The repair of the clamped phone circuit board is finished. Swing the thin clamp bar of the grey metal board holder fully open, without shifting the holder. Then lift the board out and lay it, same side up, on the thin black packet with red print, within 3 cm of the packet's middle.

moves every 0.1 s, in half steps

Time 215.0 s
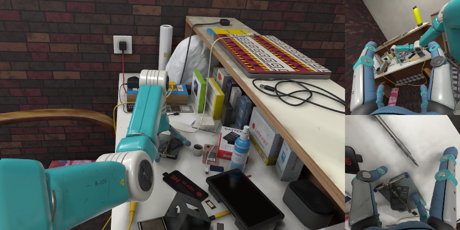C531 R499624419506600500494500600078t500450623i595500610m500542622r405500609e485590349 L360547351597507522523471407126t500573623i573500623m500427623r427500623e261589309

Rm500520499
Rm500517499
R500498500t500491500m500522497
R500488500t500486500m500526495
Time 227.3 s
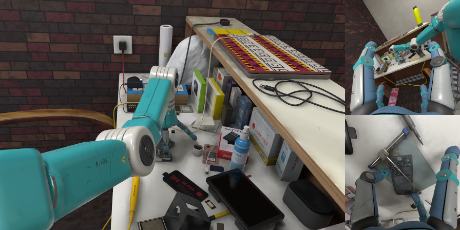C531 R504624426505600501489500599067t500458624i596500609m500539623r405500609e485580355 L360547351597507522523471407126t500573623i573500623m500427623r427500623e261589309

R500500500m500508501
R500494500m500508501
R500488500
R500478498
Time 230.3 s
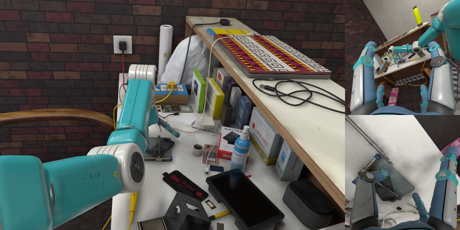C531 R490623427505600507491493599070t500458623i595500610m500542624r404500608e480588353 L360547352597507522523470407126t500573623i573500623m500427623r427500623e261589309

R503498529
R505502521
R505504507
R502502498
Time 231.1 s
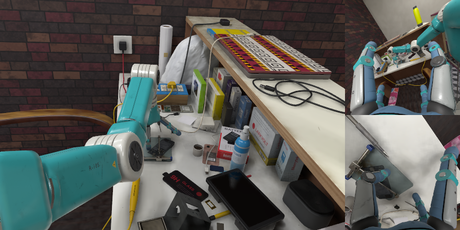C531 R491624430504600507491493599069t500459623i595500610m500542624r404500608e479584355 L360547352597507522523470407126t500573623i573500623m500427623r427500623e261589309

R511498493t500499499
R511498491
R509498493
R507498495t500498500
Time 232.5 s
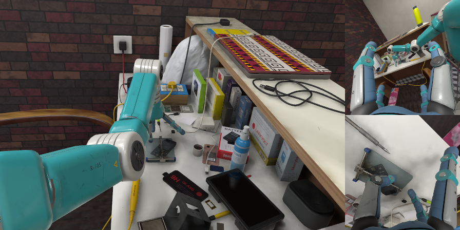C531 R494620430506600508510491599032t500478623i595500610m500524623r404500608e480583356 L360547352597507522523470407126t500573623i573500623m500427623r427500623e261589309

R506494503504538500500t500504499m500495499
R508494503504538500500t500512494i499500500m500482491r502500502
R506494503504536500500t500503499i501500499m500496499r501500500
R506496503504536500500t500511495i500500499m500485492r502500501
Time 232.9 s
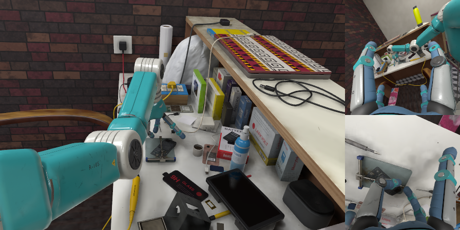C531 R495619431508599509538489592007t500489620i593500611m500510619r404500609e479582356 L360547352597507522523470407126t500573623i573500623m500427623r427500623e261589309

R508496503502538500500t500516490i499500501m500478485r503500503
R508494503502538500500t500497502i503500497m500503502r498500498
R508494503504536500500t500503499i502500498m500495498r498500498
R508496501504536500500t500493505i504500496m500510507r496500497
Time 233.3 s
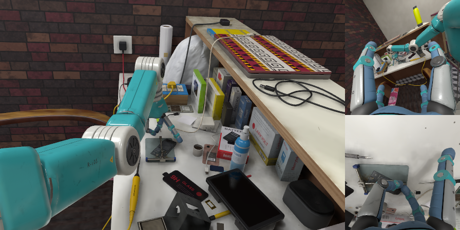C531 R497619432509599508562488577000t500492620i592500612m500505618r406500611e477581358 L360547352597507522523470407126t500573623i573500623m500427623r427500623e261589309

R508496503504538499500t500499501i503500497m500501502r499500499
R506496503504538499500t500494503i504500496m500508505r498500498
R506496503504538500500t500497502
R506498503504536500500r497500497
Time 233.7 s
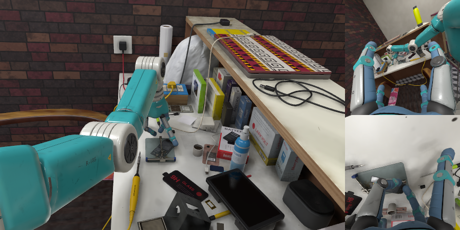C531 R498619432511599508582486556009t500488622i592500612m500511622r406500611e476579359 L360547352597507522523470407126t500573623i573500623m500427623r427500623e261589309

R506500501502536498500r498500498
R504502500502538496500
R504502500502538496500
R504504500502536498500
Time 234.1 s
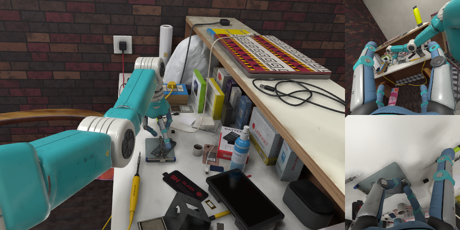C531 R500620433515599505594484531012t500487623i592500612m500512623r407500611e475577360 L360547352597507522523470407126t500573623i573500623m500427623r427500623e261589309

R504504500502536498500r498500498
R504504502500536496500
R504502500500532496500
R502500500502524498500r498500498
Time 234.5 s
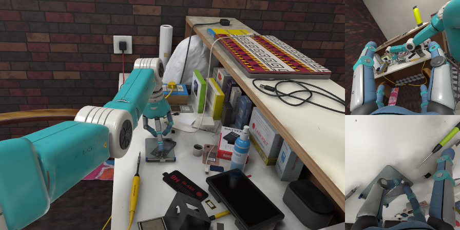C531 R500621433518598501598482505012t500487623i592500612m500512623r408500612e473573362 L360547352597507522523470407126t500573623i573500623m500427623r427500623e261589309

R502500498502514500500
R500498498500504500500r498500498
R500502498r498500498
R500508500
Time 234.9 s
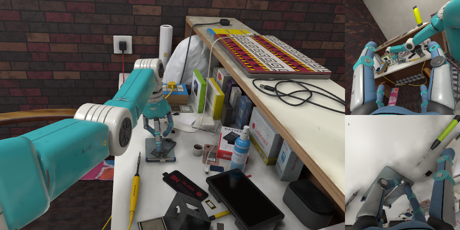C531 R500622433518598501598482499012t500487623i592500612m500512623r409500613e473572363 L360547352597507522523470407126t500573623i573500623m500427623r427500623e261589309

R500510500
R500508498r496500497
hold
hold
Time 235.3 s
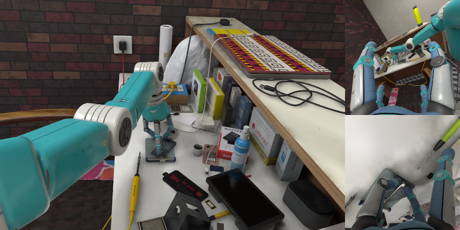C531 R500624433518598501598482499011t500487623i592500612m500512623r408500612e473572363 L360547352597507522523470407126t500573623i573500623m500427623r427500623e261589309

Rr497500497
Rr497500497
Rr497500497
Rt500499500r498500498
Rt500504500m500496500r497500497
R500500500t500505500
Rt500505500m500495500
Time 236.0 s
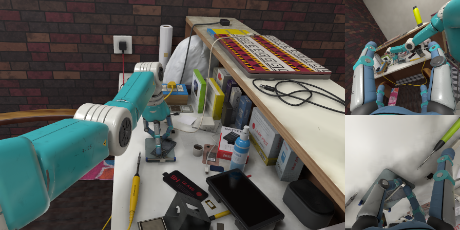C531 R500624434518598501598482499007t500490623i592500612m500511623r408500612e473572363 L360547352597507522523470407126t500573623i573500623m500427623r427500623e261589309

R502502500t500502500m500499500
R502502500498498500500t500510494i503500497m500484490r497500498
Rt500519485i501500500m500470476r499500500
R502502498t500526478i498500502m500463464r503500502
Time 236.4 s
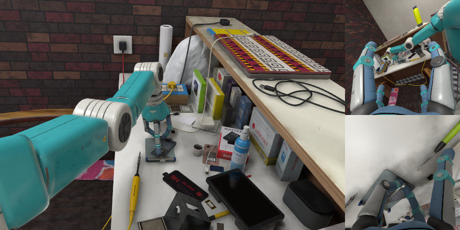C531 R500625434518598500598482501002t500493622i592500612m500509623r406500611e473570364 L360547352597507522523470407126t500573623i573500623m500427623r427500623e261589309

Rt500524480i496500503m500464466r506500504
Ri495500504r506500504
Rt500522482i495500504m500464466r503500502
Ri495500503
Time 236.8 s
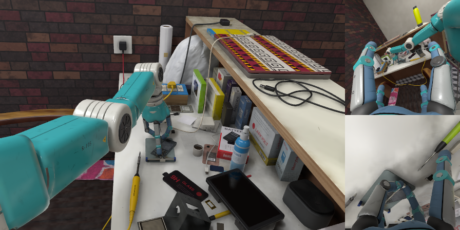C531 R500625434518598500598482501001t500494621i588500616m500509622r416500618e473571363 L360547352597507522523470407126t500573623i573500623m500427623r427500623e261589309

hold
hold
Ri496500502r498500499
Ri495500503
hold
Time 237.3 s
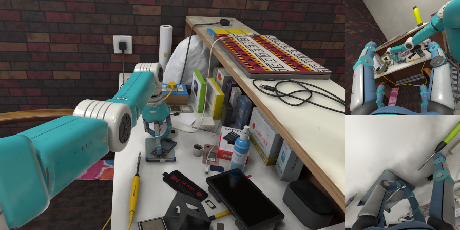C531 R500625434518598500598482500001t500494621i581500620m500509622r416500618e473571363 L360547352597507522523470407126t500573623i573500623m500427623r427500623e261589309

Ri496500502m500464465
hold
hold
R500498498500500496500t500522483i498500501
R500500500499500494500
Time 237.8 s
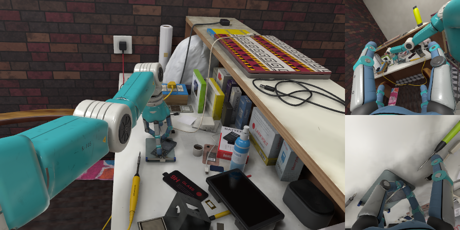C531 R500625434519598500598481500001t500494621i578500621m500509622r415500618e473571363 L360547352597507522523470407126t500573623i573500623m500427623r427500623e261589309

R498500500497500492500
R498500500497500492500
R496502500499500490500
R496502498499500490500
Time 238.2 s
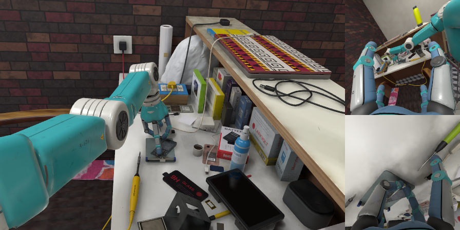C531 R500625434526597498597474501001t500495621i576500622m500509622r415500618e471571364 L360547351597507522523470407126t500573623i573500623m500427623r427500623e261589309

R496502498499500488500
R496502500499500488500
R496504500499500488500t500520484m500463464
R496504500499498488500
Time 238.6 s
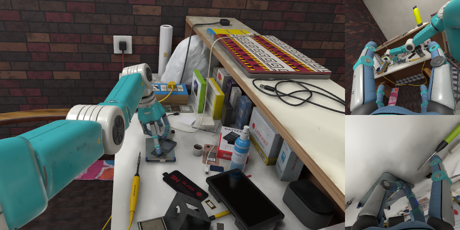C531 R500625434534594498594466501001t500496620i576500622m500510623r415500618e469573363 L360547351597507522523470407126t500573623i573500623m500427623r427500623e261589309

R496504500499498488500
R496504500500500486500t500519487m500462463
R496506498502500486500
R496506498502498486500
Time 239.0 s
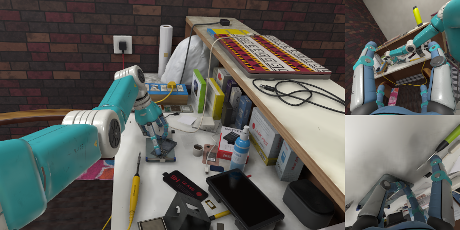C531 R500625434544590499590456501001t500497619i576500622m500511623r415500618e468576362 L360547351597507522523470407126t500573623i573500623m500427623r427500623e261589309

R496508498499498488500t500517487m500461461
R496508500499500488500
R496508498500500486500t500515489
R496508498502500486500
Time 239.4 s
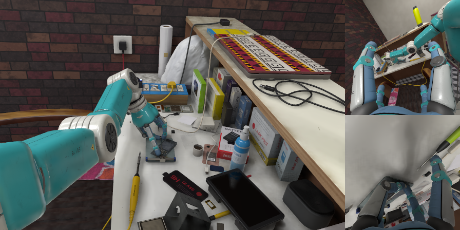C531 R500626434553585499585447501000t500498618i576500622m500512624r415500618e466579362 L360547351597507522523471407126t500573623i573500623m500427623r427500623e261589309

R496510498501500488500t500514491m500460459
R496510498499500488500
hold
Rt500512493m500459458
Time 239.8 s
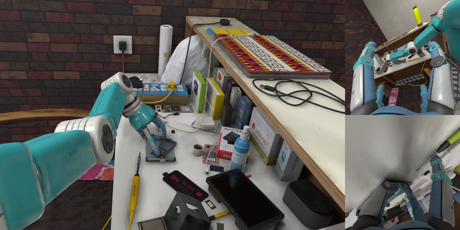C531 R500626434560580500580440501000t500499618i576500622m500512624r414500617e464580362 L360547351597507522523471407126t500573623i573500623m500427623r427500623e261589309

hold
hold
R498512498504500499500t500511493m500459456
R499514496508500497500
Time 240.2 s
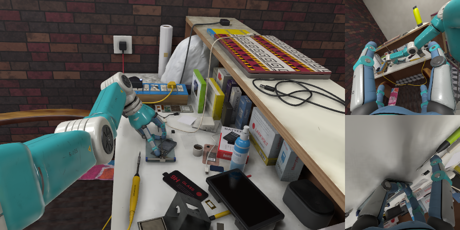C531 R500626434560580500580440500000t500499618i576500622m500512624r414500617e464581361 L360547351597507522523471407126t500573623i573500623m500427623r427500623e261589309

R500516496510498497500
R500520496512500498500
R500520496513500496500t500509495m500458455
R500522496513500496500t500507496
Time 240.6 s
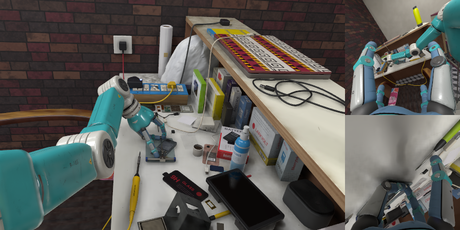C531 R500626433563577507578437496000t500500618i576500622m500513624r409500613e465586358 L360547351597507522523471407126t500573623i573500623m500427623r427500623e261589309

R501526494515500496500t500517486m500460463
R503530494519500496500
R503534494521502497500
R503538494523502497500
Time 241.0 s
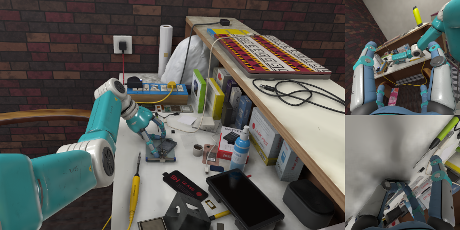C531 R500625434567574511574434493000t500497620i576500622m500508621r408500612e466590356 L360547351597507522523471407126t500573623i573500623m500427623r427500623e261589309

R503542494520502498500t500520482m500466468
hold
hold
hold
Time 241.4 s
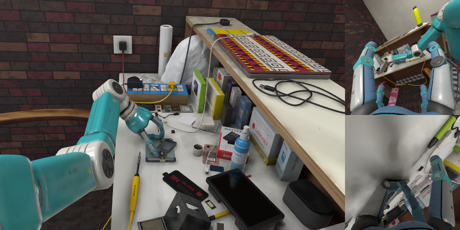C531 R500625434568572512573432492000t500496620i576500622m500507621r407500612e466590355 L360547351597507522523471407126t500573623i573500623m500427623r427500623e261589309

R503536494516502504500
R502530496514500504500
R500522496512500501500
R500516498508500501500
